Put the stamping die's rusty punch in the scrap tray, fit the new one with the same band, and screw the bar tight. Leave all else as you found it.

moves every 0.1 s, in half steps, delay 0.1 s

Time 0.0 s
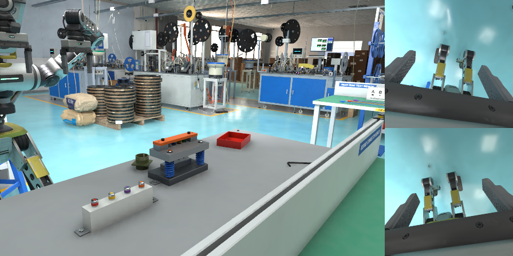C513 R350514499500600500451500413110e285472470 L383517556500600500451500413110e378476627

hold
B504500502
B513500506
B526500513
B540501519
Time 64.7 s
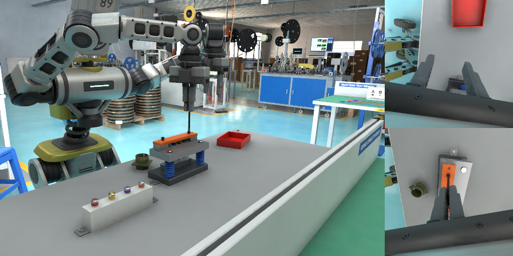C513 R498538466500600500593500463005e428482452 L520531522500600500575500434050e506496590

hold
hold
R502500501500452500500
R504500500500402500500
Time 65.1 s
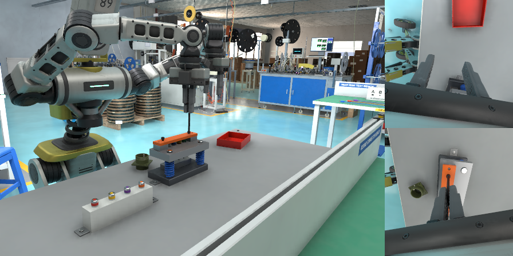C513 R498539466500600500593500463005e428482452 L520531522500600500575500434050e506496590

R504500500500380500500
R504500500500380500500e507514492
R504500500502378501500
R503500502500378500500
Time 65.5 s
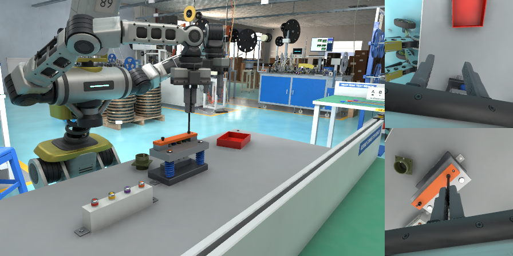C513 R499539467500600500592500539005e429486449 L520531522500600500575500434050e506496590

R502500504501380498500
R502500504501380498500
R502500504500378500500
R502500504500378500500
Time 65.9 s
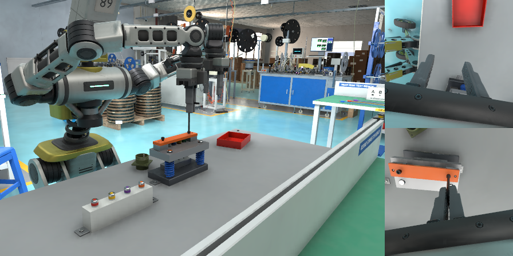C513 R500538467500600500528500596005e431489448 L520531522500600500575500434050e506496590

R500500504500378500500
R500500504501380498500e501506494
R498500503503380499500
R498500503500378500500
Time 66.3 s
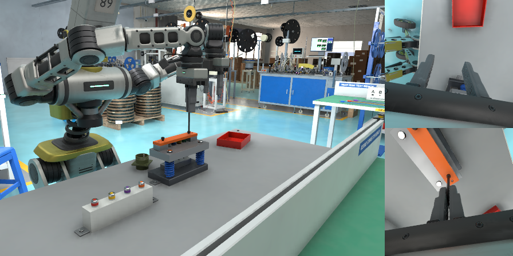C513 R500538468500600500443500582005e431492446 L520531522500600500575500434050e506496590

R496500502500378500500
R497500501500378500500
R497500501502378501500
R497500498500378500500
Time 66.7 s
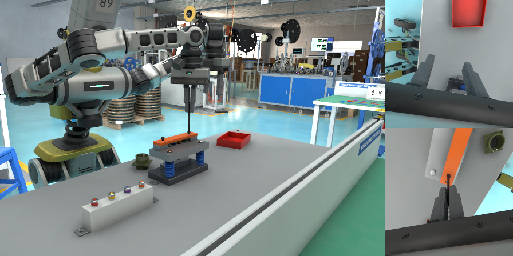C513 R499538469500600500400500507005e432494445 L520531522500600500575500434050e506496590

R497500498501380498500
R497500498501380498500
R499500497500378500500
R499500497500378500500e501504498
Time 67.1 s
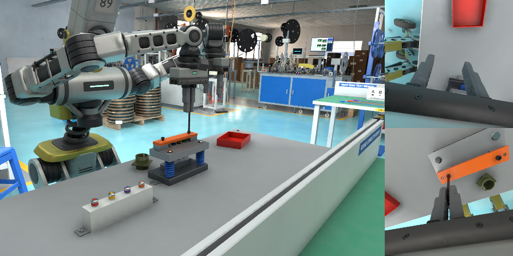C513 R498538468500600500424500435005e432497442 L520531522500600500575500434050e506496590

R500500496500378500500
R500498496501386498500
R501490498500428500500
R500484500498480499500
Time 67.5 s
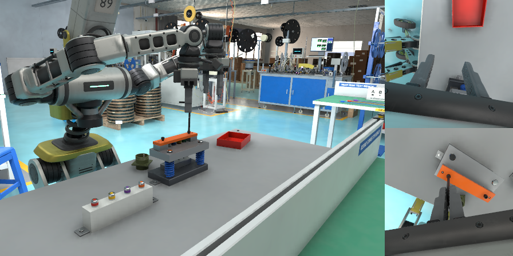C513 R498538467500600500511500401005e432499442 L520531522500600500575500434050e506496590

R501486503498544499500
R501496503500594500500
R501500503500616500500
R501500505500620500500
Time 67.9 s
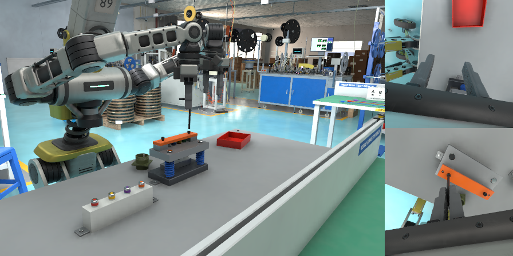C513 R498536468500600500489500401005e432497443 L520531522500600500575500434050e506496590

R502500504500620500500
R503502502500620500500
R503502502500622500500e498484508
R503500502500622500500
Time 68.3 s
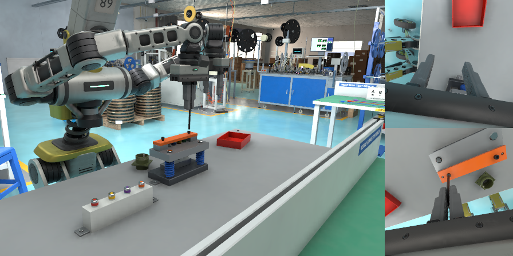C513 R499536468500600500416500445005e432495444 L520531522500600500575500434050e506496590

R504500500501620498500
R505500499501620498500
R504500498500622500500
R503500499500622500500
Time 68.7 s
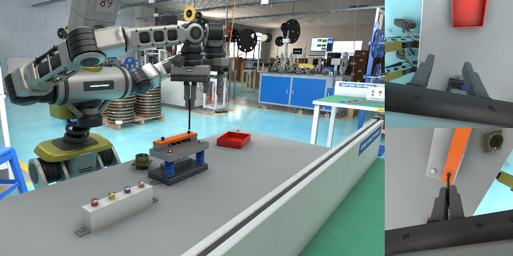C513 R499536468500600500405500530005e432493446 L520531522500600500575500434050e506495590

R502500497500620500500
R502500497500620500500
R502502497500620500500e496486511
R500502496500622500500
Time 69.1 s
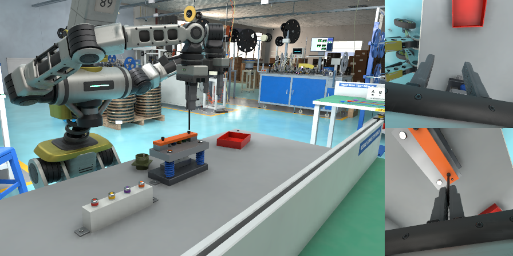C513 R500536468500600500453500588005e431491447 L520531522500600500575500434050e506495590

R499500495500622500500
R498500496500620500500
R498500496500620500500
R497500498500622500500
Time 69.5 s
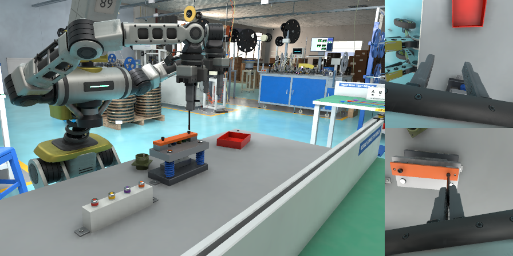C513 R500537467500600500548500587005e430488449 L520531522500600500575500434050e506496590

R497500498500622500500
R496500500500620500500e495480513
R496500500500620500500
R496500500502612501500
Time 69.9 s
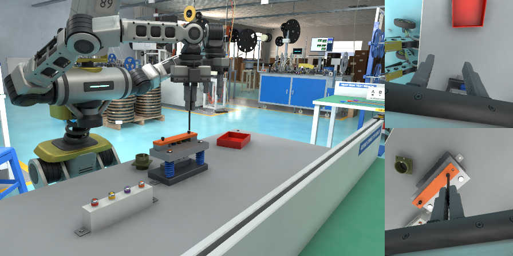C513 R499537466500600500598500518005e429484450 L520531522500600500575500434050e506496590

R497502501502572501500
R500500500500528500500
hold
hold
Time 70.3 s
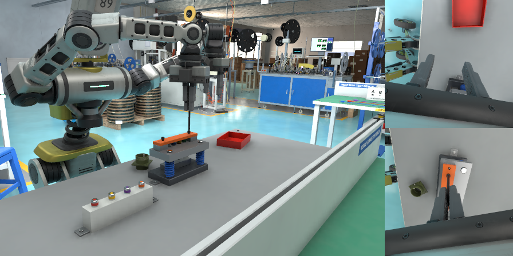C513 R499537466500600500593500464005e428482452 L520531522500600500575500434050e506496590

R500502500
R499504502
R498508499
R498508499
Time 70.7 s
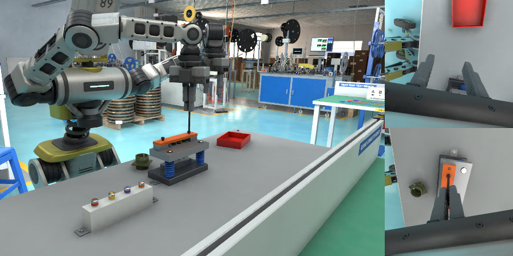C513 R498537467500600500593500464005e428482452 L520531522500600500575500434050e506496590

R500506500
hold
hold
R503500499500452500500
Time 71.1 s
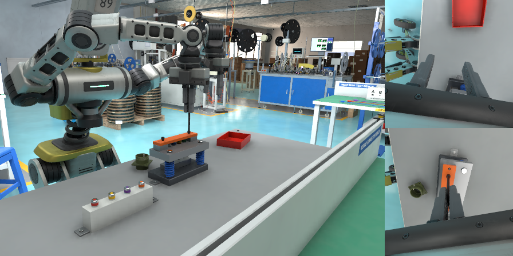C513 R498538467500600500593500464005e428482451 L520531522500600500575500434050e506496590

R503500499500402500500
R504500500500380500500
R504500500500380500500
R503500502500380500500
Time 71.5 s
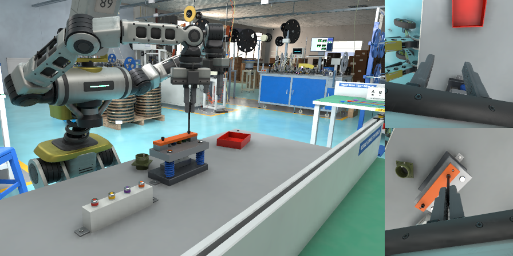C513 R499538467500600500595500531005e429485450 L520531522500600500575500434050e506496590

R503500502500380500500e506512494
R503500502500380500500
R502500504500380500500
R502500504501378498500
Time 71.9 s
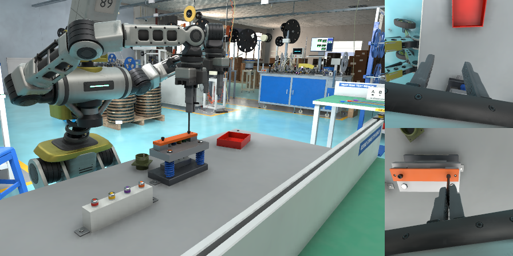C513 R500538467500600500537501593005e430488448 L520531522500600500575500434050e506496590

R500500504501378498500
R500500504500380500500
R500500504500380500500
R498500503502380501500e502508497
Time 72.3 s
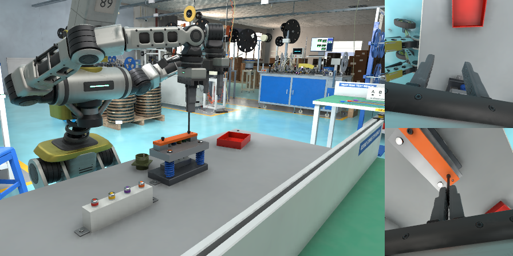C513 R500538468500600499452500588005e431492446 L520531522500600500575500434050e506496590

R498500503502378501500
R496500502500378500500
R496500502501380498500
R496500500503380499500
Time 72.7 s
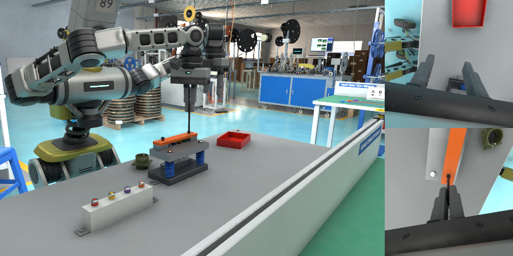C513 R499538468500600500402500518005e432494445 L520531522500600500575500434050e506496590

R496500500500378500500
R497500498500378500500
R497500498500380500500
R498500496500380500500
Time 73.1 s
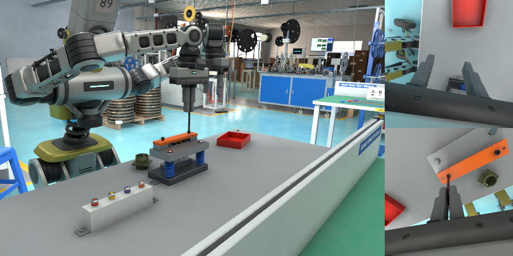C513 R498538468500600500424500435005e432496443 L520531522500600500575500434050e506496590

R499500497500380500500
R499500497500380500500
R500498496500386500500e501502498
R501490498500426500500
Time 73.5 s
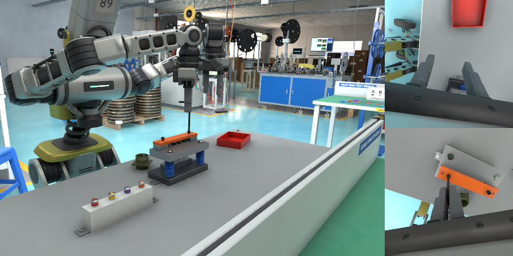C513 R498538467500600500501500400005e432499442 L520531522500600500575500434050e506496590

R500484500500480500500
R501486503500546500500
R501494503500594500500
R501500503500616500500
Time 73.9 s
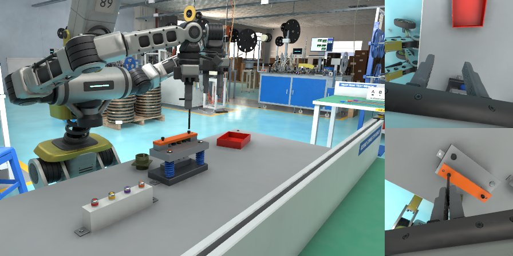C513 R498536468500600500499500400005e432497443 L520531522500600500575500434050e506496590

R501502503500620500500
R502502504500620500500
R502500504500620500500
R503500502500620500500
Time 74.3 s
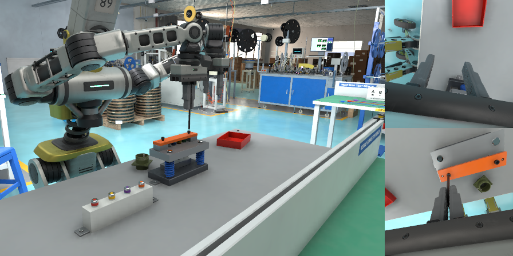C513 R498536468500600500423500437005e432496443 L520531522500600500575500434050e506496590

R504500500500622500500e498484511
R504502500500622500500
R504500500500620500500
R503500499500620500500
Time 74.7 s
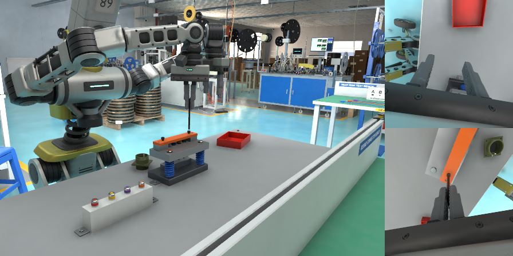C513 R499536468500600500402500520005e432493445 L520531522500600500575500434050e506496590

R504500498500622500500
R502500497500622500500
R502500497500620500500
R500500496500620500500
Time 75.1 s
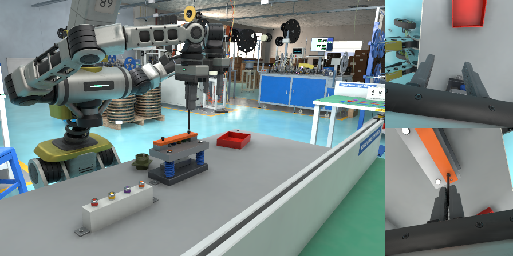C513 R500536468500600500454500589005e431491447 L520531522500600500575500434050e506496590

R500502496500620500500e495484509
R500500496500622500500
R499500497500622500500
R498500496500620500500
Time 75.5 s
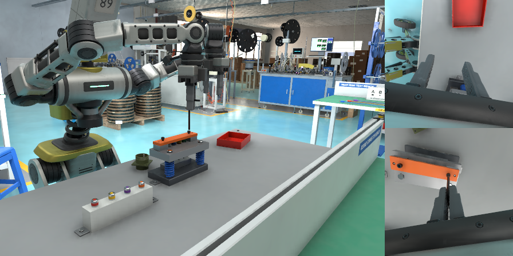C513 R500536467500600500539500592005e430489448 L520531522500600500575500434050e506496590

R497502498499620502500
R497500498499620502500
R496500500500622500500
R496500500500622500500e490476513
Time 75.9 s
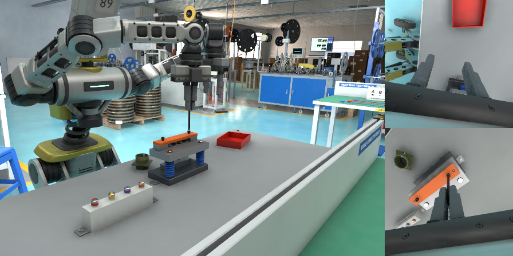C513 R499537467500600500596500528005e429486450 L520531522500600500575500434050e506496590

R496500500500612500500
R497500501500570500500
R498500499500528500500
R500500500
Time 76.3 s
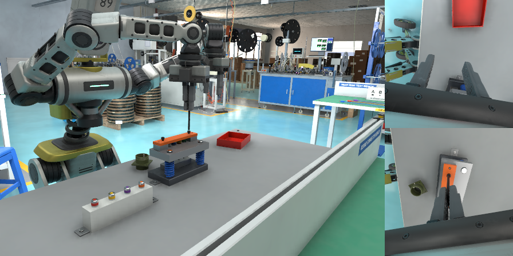C513 R498537467500600500594500465005e428482452 L520531522500600500575500434050e506495590

hold
hold
R500506500
R500512500
hold
